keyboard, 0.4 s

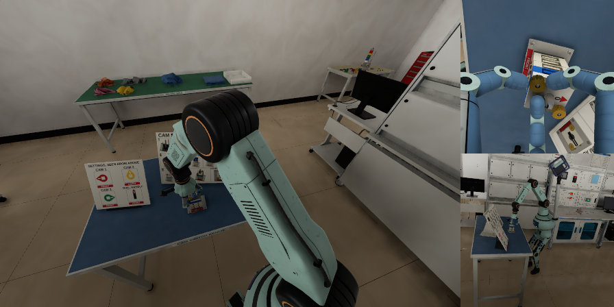R -192 649 390, 0 100 0, -1 0 100, 24, tips 0 -20 132, 17 10 133, -17 10 133. Base. Camera 748, 0 68 74, 100 0 0

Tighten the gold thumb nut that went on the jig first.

> f8
